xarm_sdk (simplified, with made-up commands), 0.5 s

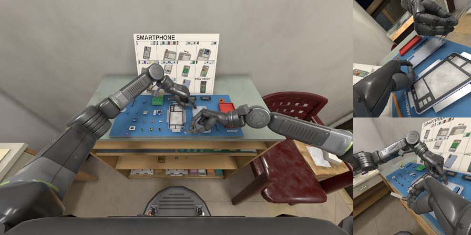R 349 -69 69, -38 70 -61, 86 50 3, 3, tips 13 38 124, 23 55 124, 6 56 125, -10 43 56, -22 41 51. L 529 -37 15, -1 -16 -99, 9 98 -16, 0, tips 32 -78 94, 29 -110 121, 5 -40 64, -10 -37 59, -22 -37 55. Base. Head 0 50. Camera 88 -2 494, 61 0 -79, 0 -100 0
right.set_servo_cartesian([349.3, -69.1, 69.4, 177.0, -52.4, 122.5])
right.set_gripper_position(25)
right.move_thumb(13.3, 37.7, 123.9)
right.move_index(23.2, 55.2, 124.4)
right.move_middle(6.2, 55.9, 125.1)
right.move_ring(-10.2, 43.2, 56.0)
right.move_little(-21.8, 41.5, 51.1)
left.set_servo_cartesian([529.1, -37.2, 15.4, -171.0, 0.0, 175.0])
left.set_gripper_position(0)
left.move_thumb(32.4, -78.2, 94.3)
left.move_index(28.6, -109.8, 121.4)
left.move_middle(5.4, -40.3, 63.8)
left.move_ring(-10.1, -37.5, 59.1)
left.move_little(-22.1, -37.1, 54.9)
base.move(0.0, 0.0, 0.0)
head.move(-0.1, 50.1)

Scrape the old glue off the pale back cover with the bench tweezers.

right.set_servo_cartesian([360.6, -58.9, 68.4, 177.2, -52.6, 122.5])
right.set_gripper_position(0)
right.move_thumb(15.5, 53.2, 118.2)
right.move_index(21.7, 47.2, 121.2)
right.move_middle(5.7, 48.5, 121.7)
right.move_ring(-10.6, 42.8, 55.5)
right.move_little(-21.4, 41.4, 51.0)
left.set_servo_cartesian([529.3, -35.6, 10.4, -172.0, 0.0, 175.0])
left.move_thumb(33.1, -77.6, 94.5)
left.move_index(28.5, -102.8, 124.0)
left.move_middle(5.4, -40.3, 63.7)
left.move_ring(-10.1, -37.5, 58.9)
left.move_little(-21.9, -37.1, 54.9)
base.move(0.0, -0.1, 0.0)
head.move(-0.2, 50.0)
